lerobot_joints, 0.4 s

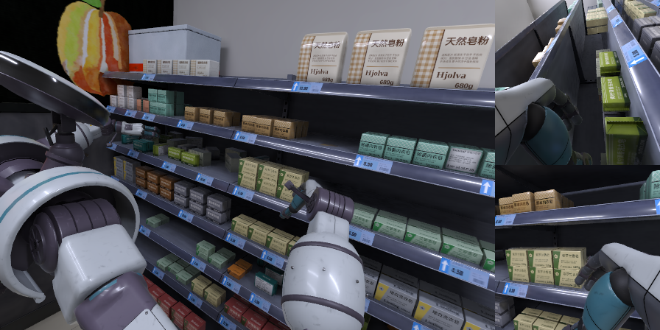R joints 23 65 33 122 95 -54 25, 614 -403 1180, 31 65 -70, 91 0 40, 74, tips 22 11 153, 30 105 155, 6 106 154. L joints 46 77 2 94 -45 39 68, 771 560 1231, 94 -4 -34, -10 92 -37, 50, tips 22 -23 153, 30 -93 155, 6 -94 155. Torso joints 422. Base. Camera -99 -693 1501, 80 54 -26, 58 -81 10
{"right_j1.pos": 22.5, "right_j2.pos": 64.6, "right_j3.pos": 32.7, "right_j4.pos": 121.6, "right_j5.pos": 94.9, "right_j6.pos": -54.0, "right_j7.pos": 24.8, "right_grip.pos": 62, "right_thumb_x.pos": 21.9, "right_thumb_y.pos": 10.7, "right_thumb_z.pos": 153.2, "right_index_x.pos": 29.6, "right_index_y.pos": 105.1, "right_index_z.pos": 154.5, "right_middle_x.pos": 5.6, "right_middle_y.pos": 105.7, "right_middle_z.pos": 154.2, "left_j1.pos": 46.1, "left_j2.pos": 77.0, "left_j3.pos": 2.3, "left_j4.pos": 94.4, "left_j5.pos": -44.6, "left_j6.pos": 38.9, "left_j7.pos": 68.4, "left_grip.pos": 42, "left_thumb_x.pos": 21.7, "left_thumb_y.pos": -22.8, "left_thumb_z.pos": 152.9, "left_index_x.pos": 30.1, "left_index_y.pos": -93.1, "left_index_z.pos": 154.5, "left_middle_x.pos": 5.8, "left_middle_y.pos": -93.6, "left_middle_z.pos": 154.7, "t1.pos": 422.1, "forward.pos": 0.0, "left.pos": 0.0, "turn_left.pos": 0.0}

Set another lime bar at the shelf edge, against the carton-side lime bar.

{"right_j1.pos": 22.6, "right_j2.pos": 64.7, "right_j3.pos": 32.7, "right_j4.pos": 121.6, "right_j5.pos": 95.0, "right_j6.pos": -53.9, "right_j7.pos": 24.9, "right_grip.pos": 63, "right_thumb_x.pos": 21.8, "right_thumb_y.pos": 10.8, "right_thumb_z.pos": 153.2, "right_index_x.pos": 29.6, "right_index_y.pos": 105.0, "right_index_z.pos": 154.5, "right_middle_x.pos": 5.7, "right_middle_y.pos": 105.7, "right_middle_z.pos": 154.1, "left_j1.pos": 63.2, "left_j2.pos": 77.4, "left_j3.pos": -13.3, "left_j4.pos": 89.6, "left_j5.pos": -49.2, "left_j6.pos": 48.2, "left_j7.pos": 78.1, "left_grip.pos": 42, "left_thumb_x.pos": 21.6, "left_thumb_y.pos": -22.3, "left_thumb_z.pos": 153.0, "left_index_x.pos": 30.2, "left_index_y.pos": -93.4, "left_index_z.pos": 154.5, "left_middle_x.pos": 5.9, "left_middle_y.pos": -93.8, "left_middle_z.pos": 154.7, "t1.pos": 420.7, "forward.pos": 0.0, "left.pos": 0.0, "turn_left.pos": 0.0}
